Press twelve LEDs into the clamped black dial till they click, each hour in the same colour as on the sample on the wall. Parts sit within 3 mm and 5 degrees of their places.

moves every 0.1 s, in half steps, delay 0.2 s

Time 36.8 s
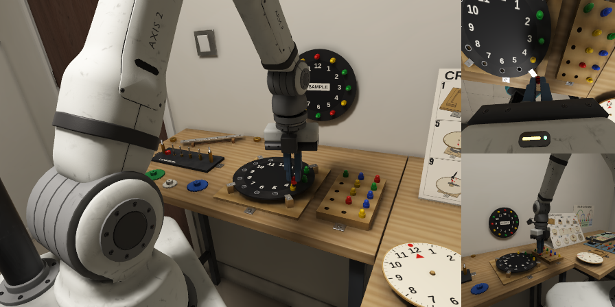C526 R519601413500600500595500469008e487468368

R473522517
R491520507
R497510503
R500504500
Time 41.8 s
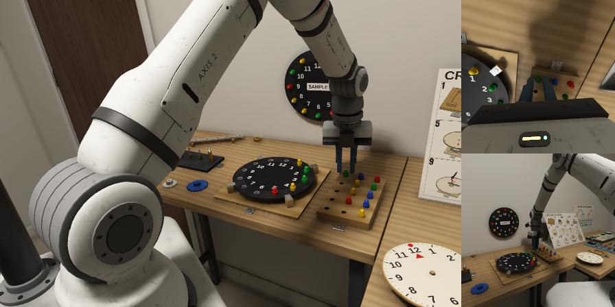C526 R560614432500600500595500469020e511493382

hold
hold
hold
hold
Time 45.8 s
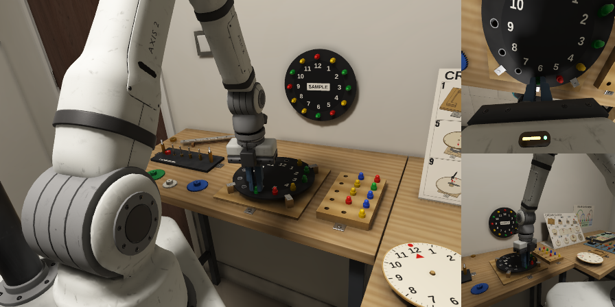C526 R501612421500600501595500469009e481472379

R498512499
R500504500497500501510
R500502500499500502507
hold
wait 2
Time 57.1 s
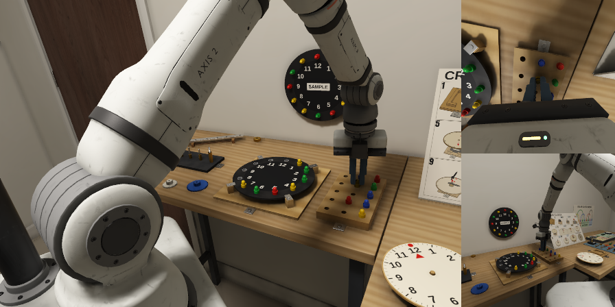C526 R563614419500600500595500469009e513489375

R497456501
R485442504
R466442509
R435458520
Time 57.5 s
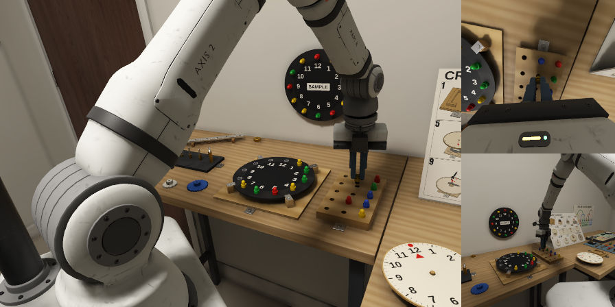C526 R563608419500600500595500468008e512487374

R407478528
R392494534
R390498533
R392500534
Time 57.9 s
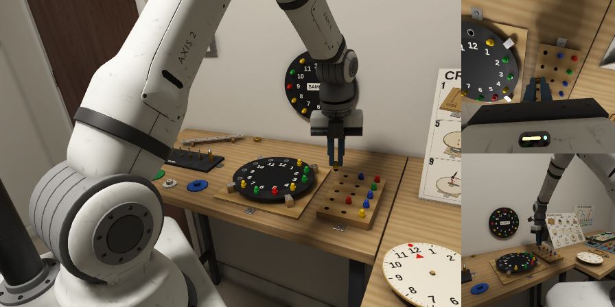C526 R548601423501600500595499468008e503479373

R390500533
R391500536
R390500533
R392500532
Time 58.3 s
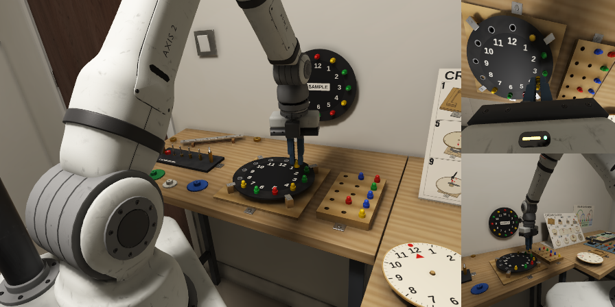C526 R523601431501600500595499468008e488474378

R392500534
R397502532
R407506528
R435514520
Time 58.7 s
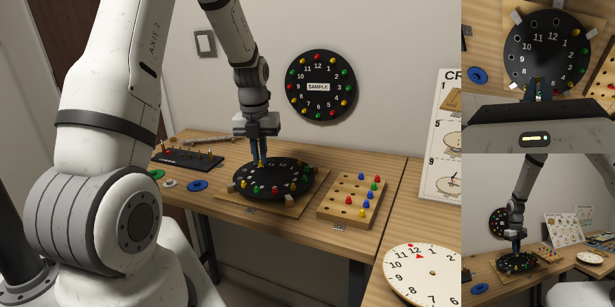C526 R501601438501600500595499468008e477473381

R462522512
R484522506
R495514502
hold
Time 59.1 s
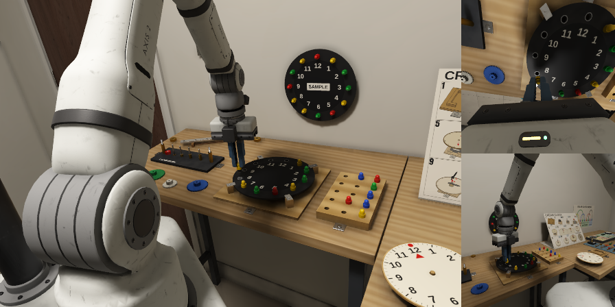C526 R492605441500600500595500469008e474474384

hold
hold
R500512500
R500524500
R500528500
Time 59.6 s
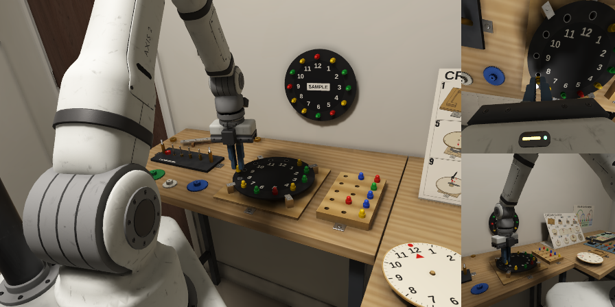C526 R491606441500600500595500469008e474475385

R500522500
R501520498
R501522498
R499522497
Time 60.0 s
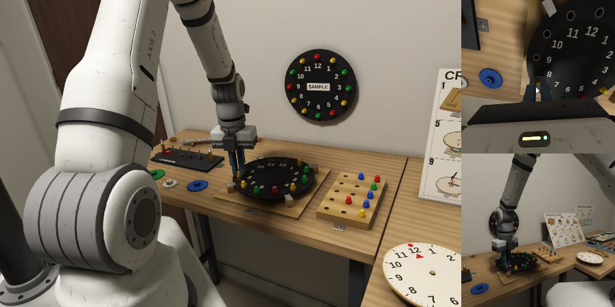C526 R491610441500600500595500469009e474477388

R499528497
R499528497
hold
hold
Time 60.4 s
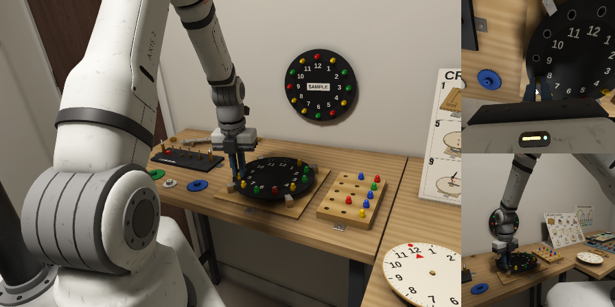C526 R491612441500600501595500469009e475478389

R499514497
R500504500497500501510
R500502500497500501507
hold
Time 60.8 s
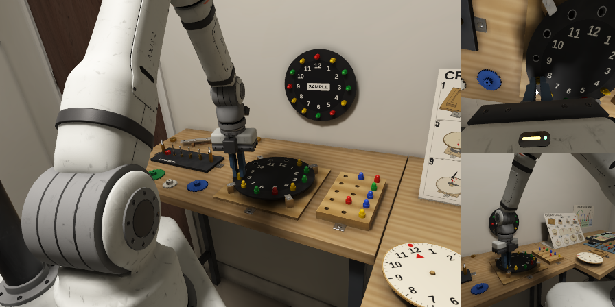C526 R491612441500600500595500469009e475478388

hold
R500500500
hold
hold
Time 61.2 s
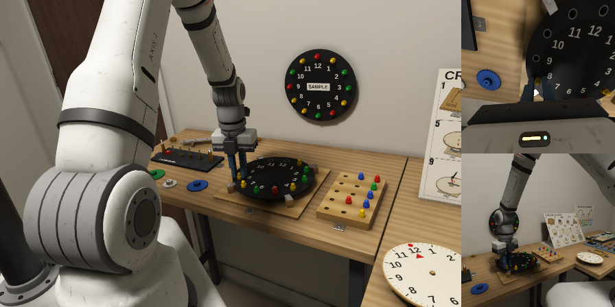C526 R491612441500600500595500469016e475478389

hold
R500480500500500500503
R507464494
R533464479
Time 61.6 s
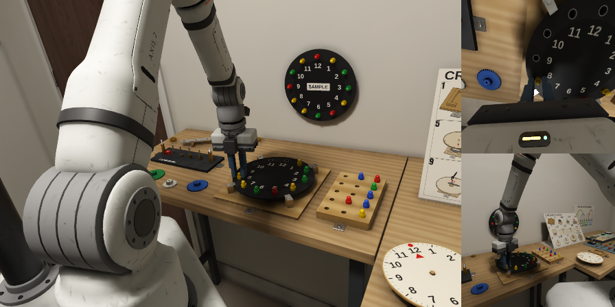C526 R491612441500600499595500469016e475478389

R563478460
R588490447
R598496440
R599500436
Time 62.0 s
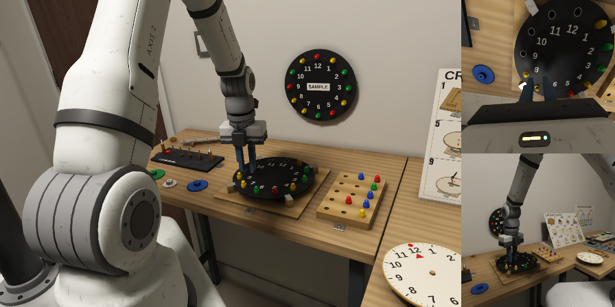C526 R500606436500600500595500468019e477474383

R601502437
R602500435
R602500435
R601500437
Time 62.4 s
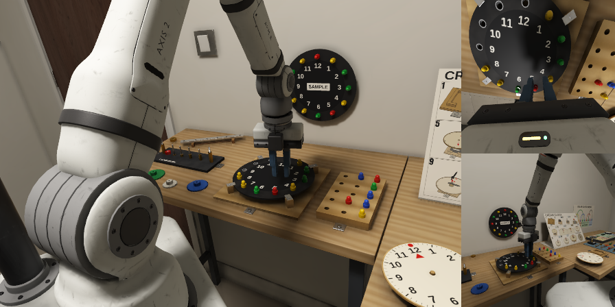C526 R520606423500600500595500469019e488473376

R600500439
R595502441501500498500
R585506445
R561516461
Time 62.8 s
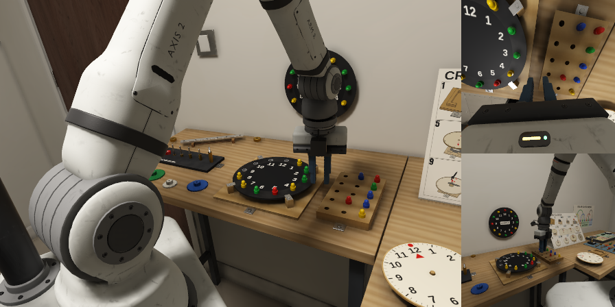C526 R541606410500600500595500469019e498474370

R536524478
R517522492
R505514498
hold
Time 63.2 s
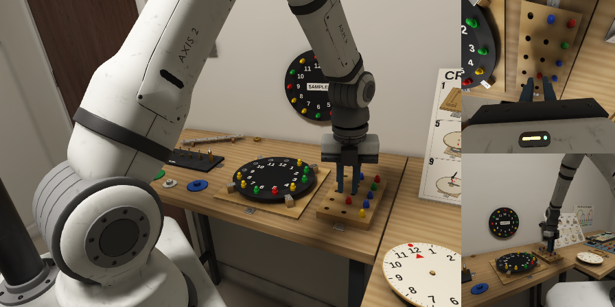C526 R552609403500600500595500469019e506477366

hold
hold
hold
R500514500
R500526500500500500481
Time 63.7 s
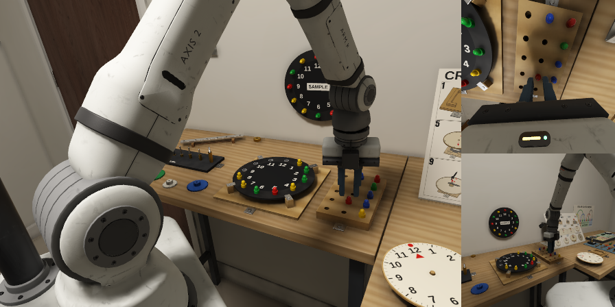C526 R552610403500600500595500469019e508478367

R500522500
hold
hold
hold
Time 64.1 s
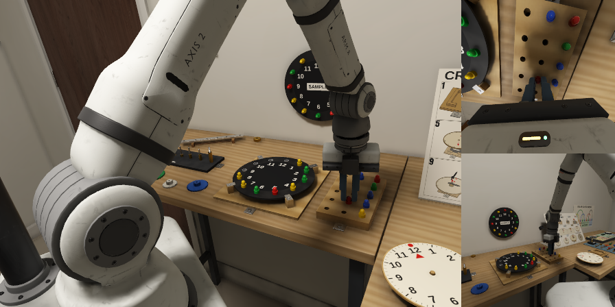C526 R553614403500600500595500469009e509480368

hold
R498478499
R497456501
R487440510
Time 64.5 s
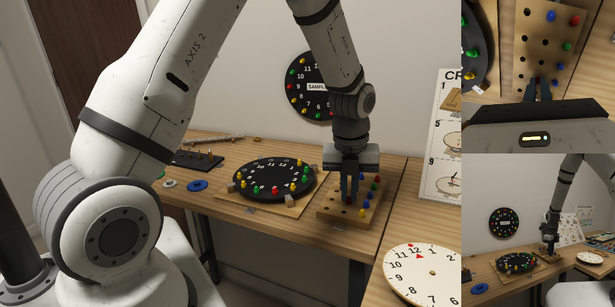C526 R552613403500600500595500469009e509479368

R473442521
R448460545
R427480564
R414494574
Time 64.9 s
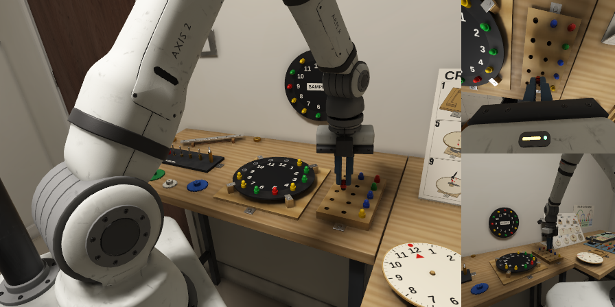C526 R549603406501600500595500469008e503474365

R411498575
R411500575
R413500576
R413500576
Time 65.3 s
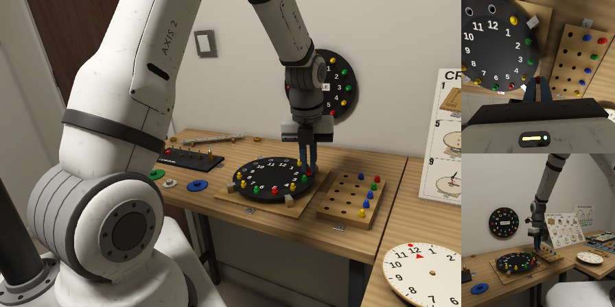C526 R529601423501600500595499469008e492473373

R414500574
R411500575
R414500574
R417502571
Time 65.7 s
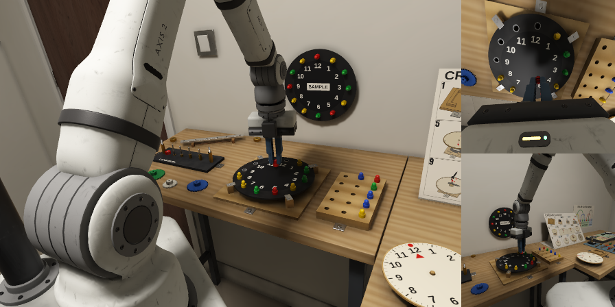C526 R514601436501600500595499469008e485474379

R427506562
R448516545
R469522526
R486520512
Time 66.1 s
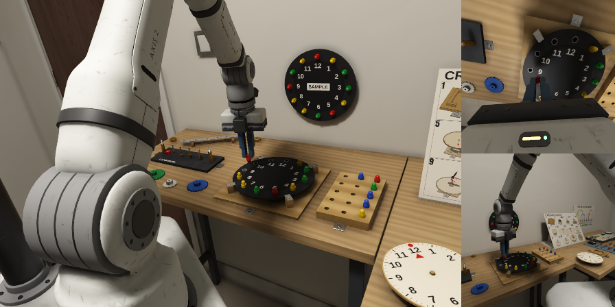C526 R497603451501600500595499469008e476478388

R496512505
hold
hold
hold
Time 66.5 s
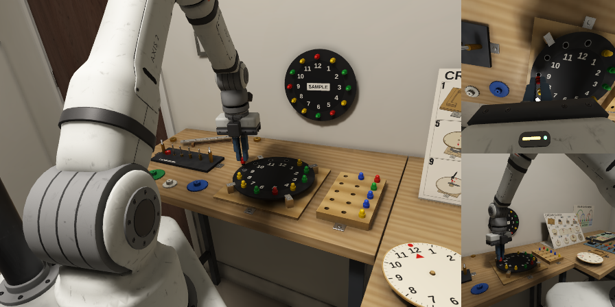C526 R495606453500600500595500469008e475480390

hold
R501512498
R501524498
R501528498
R500522500
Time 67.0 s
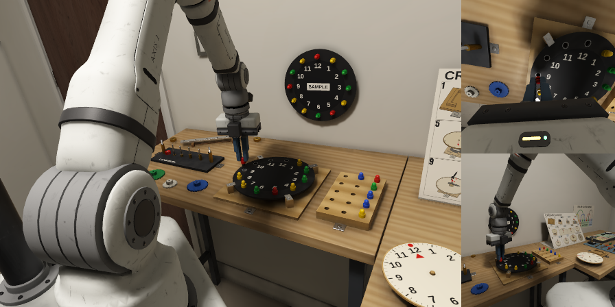C526 R495607452500600500595500469008e476481391

R500522500
R501526498
R501524498
R501528498
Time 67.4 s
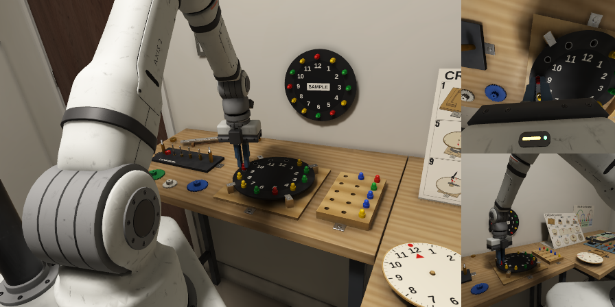C526 R495611452500600500595500469009e476483393

R499530497497500501500
hold
hold
R501514498
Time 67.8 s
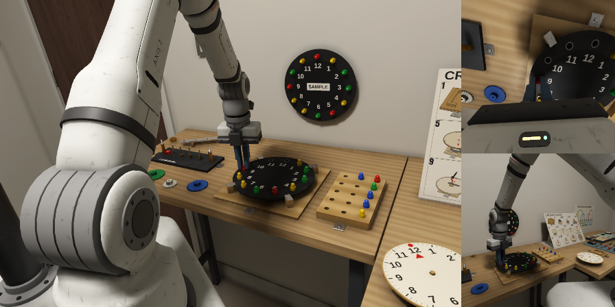C526 R495612452500600501595500469009e476483394

R501504498497500501510
R501502498497500501507
R501500498500500500500
hold
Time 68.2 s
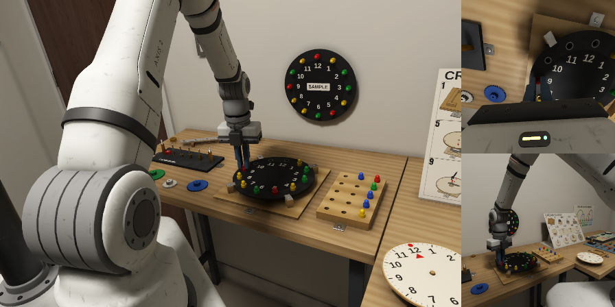C526 R495612452500600500595500468010e476483393

hold
hold
hold
hold
R500482500500500500503
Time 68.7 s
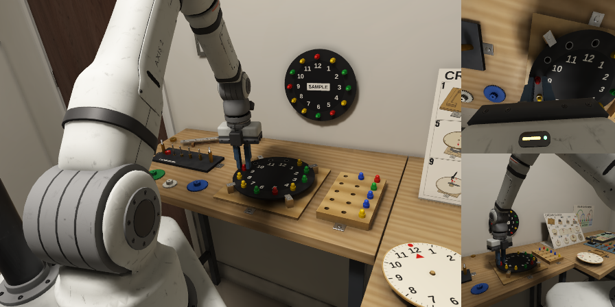C526 R495612452500600500595500468016e476483393

R508464497
R536464483
R567478466
R592492453
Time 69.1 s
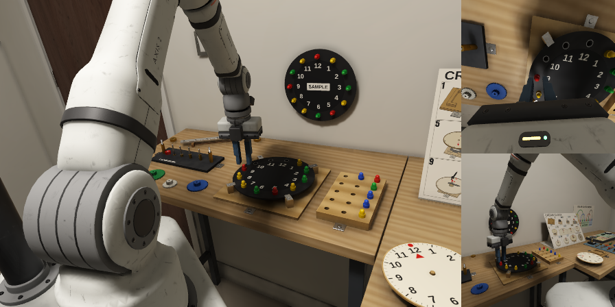C526 R498607451500600500595500469019e477480390

R604498447
R607500444
R606500446
R606500446
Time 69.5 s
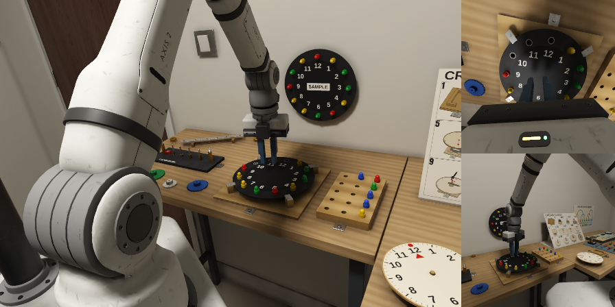C526 R515606442500600500595500468019e484479386

R606500446
R609500445
R609500445
R606500446
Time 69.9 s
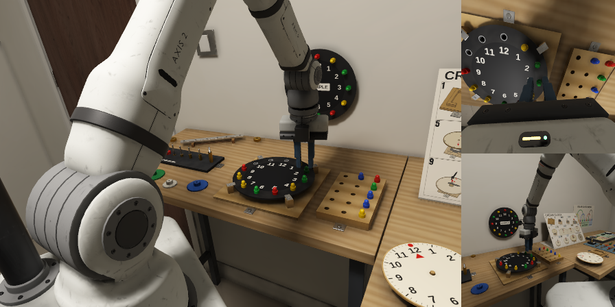C526 R540606429499600500595501469019e499480378

R604500447
R600502450
R592506455
R564516467
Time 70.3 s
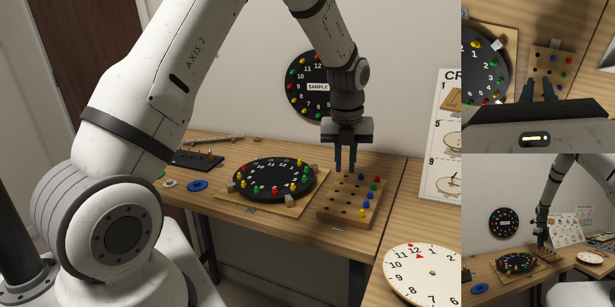C526 R561606418499600500595500468019e510484373

R537524479
R515522491
R505512498
hold
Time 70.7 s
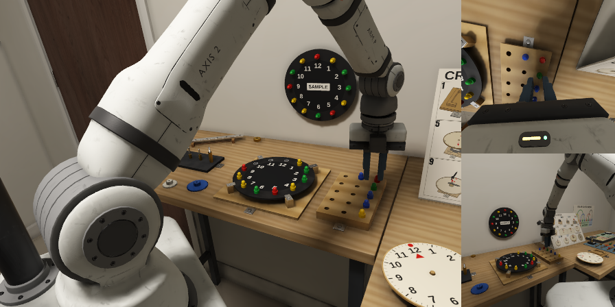C526 R571610413500600500595500468019e516488371

hold
hold
R500514500
R500526500500500500481
R500522500
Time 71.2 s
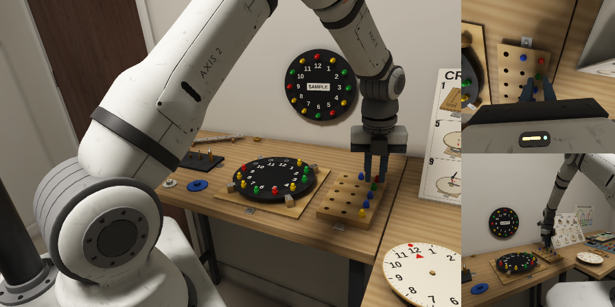C526 R571610413500600500595500468019e517489372

hold
R500500500
hold
hold
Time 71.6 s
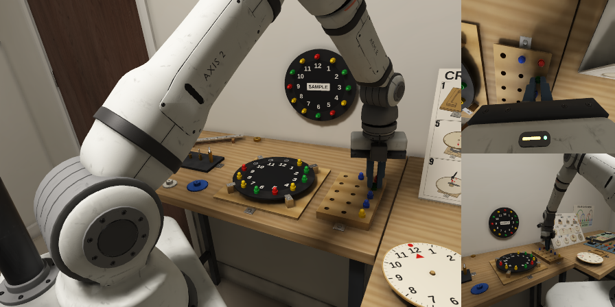C526 R571614413500600500595500468009e518491372

hold
R500480500
R497458501
R488442508
R476442516
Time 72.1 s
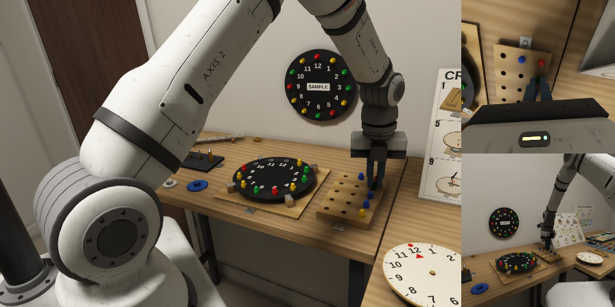C526 R571612413500600500595500468009e516488371

R450458535
R426476551
R411492560
R410496561
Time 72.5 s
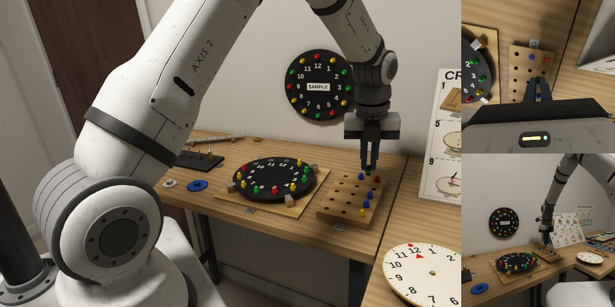C526 R564602418500600500595500468008e508482372

R410500561
R410500561
R410500561
R410500561
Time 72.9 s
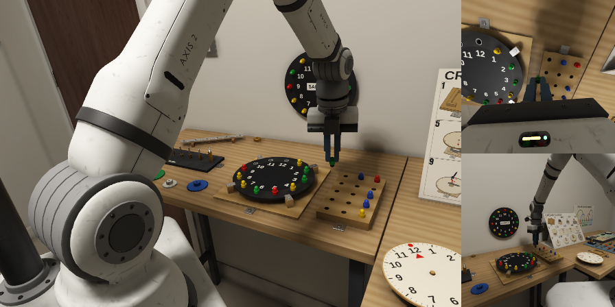C526 R546601431500600500595500468008e499480379

R410500561
R410500561
R410500561
R411500560
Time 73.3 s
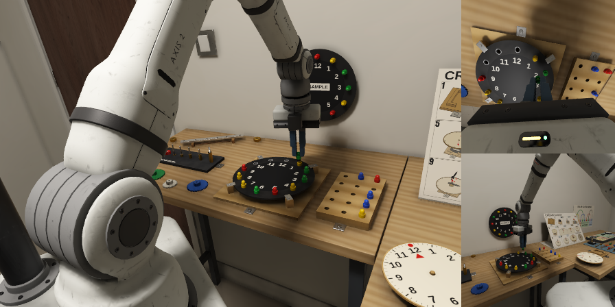C526 R527601444500600500595500468008e490481385

R416502558
R426506551
R447516536
R469522521
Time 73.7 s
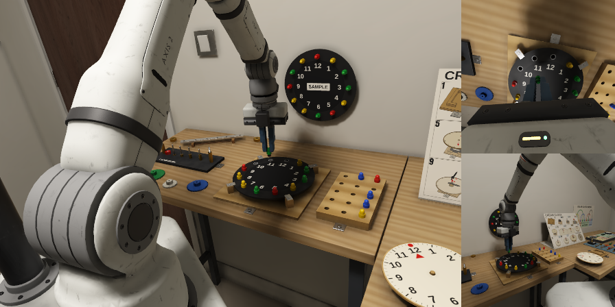C526 R510601456500600500595500468008e481483391

R487518510
R497512503
hold
hold
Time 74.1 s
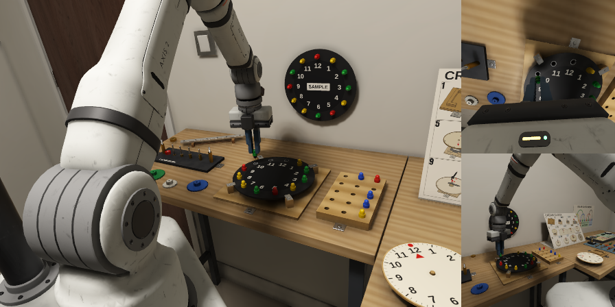C526 R504605460500600500595500468008e480485394

hold
R500512500
R500524500
R500528500
